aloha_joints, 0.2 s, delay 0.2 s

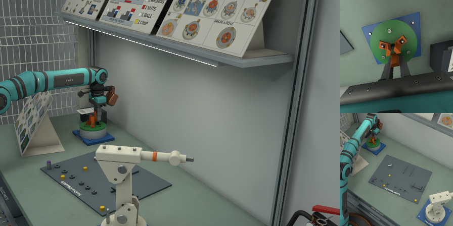R joints 2 22 73 0 85 16, 876 -30 103, 0 0 -100, 32 95 0, 17. Base. Camera -455 -1405 797, 78 54 -33, 58 -81 4
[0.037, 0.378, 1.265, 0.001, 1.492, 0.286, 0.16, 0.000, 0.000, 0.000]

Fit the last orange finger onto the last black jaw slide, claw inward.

[0.038, 0.378, 1.288, 0.001, 1.469, 0.286, 0.00, 0.000, 0.000, 0.000]
